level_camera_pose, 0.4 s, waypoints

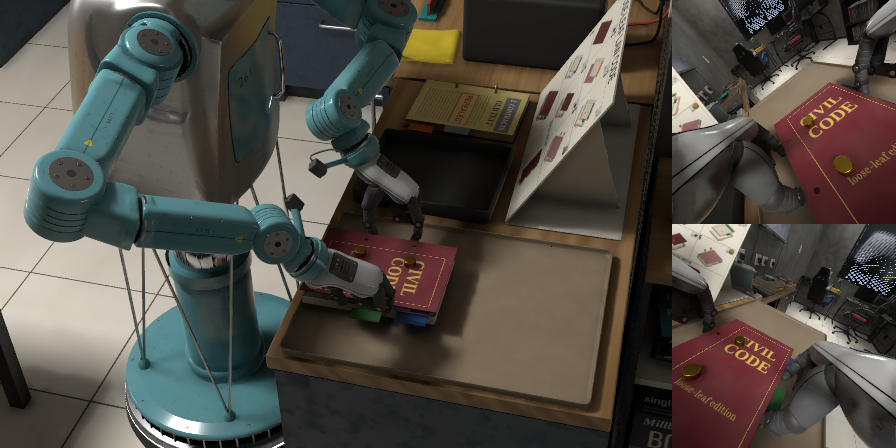R -17 1094 1159, 9 94 32, 96 0 -29, 34, tips 15 13 125, 15 80 126, 6 44 74. L 35 1096 1319, -4 99 -12, -96 0 28, 34, tips 15 -13 124, 15 -81 126, 6 -44 74. Base. Camera 1143, -3 63 78, 100 5 0
R496774540509594532596500471034t500500500i500500500m500500500 L509774580496599488404500528034t500500500i500500500m500500500 B500500500

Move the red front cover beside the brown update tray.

R496775540509594532596500473035t505501500i500502501 L508775579497599488404500527034t507500500i501501499m500500499
